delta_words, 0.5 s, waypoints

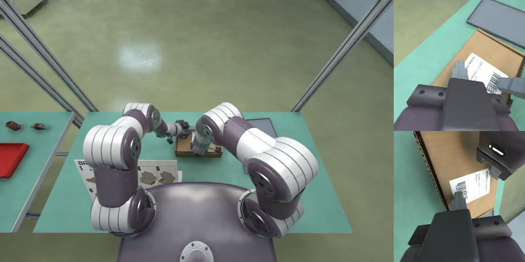R 14 792 395, 0 89 45, 2 -45 89, 0. L -15 785 501, 69 60 41, 46 8 -89, 0. Base. Head 0 58. Camera 884, 0 85 53, 100 0 0

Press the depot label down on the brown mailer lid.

R right 15 up 37 near 14 tipnear 1 open 19 L left 13 up 33 near 6 tipnear 1 tipleft 2 open 19 B500500500 E500499
